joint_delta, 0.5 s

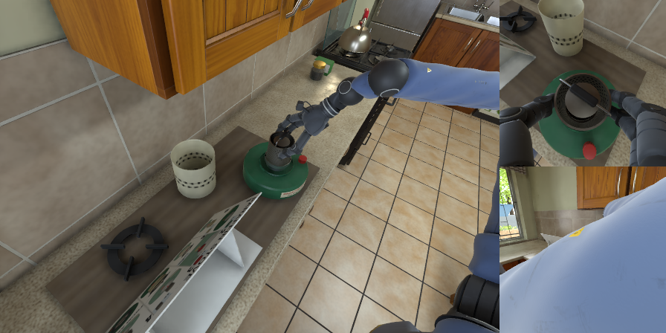R joints 146 56 -125 118 -52 22 -156, 733 -237 178, 39 41 -82, 73 -69 0, 81, tips 0 -53 177, 15 50 178, -15 50 178. Torso joints 435. Camera 371 279 739, 46 -47 -75, -64 -76 8

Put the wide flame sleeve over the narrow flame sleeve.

R498501500500501499500508t500497500i500504500m500504500
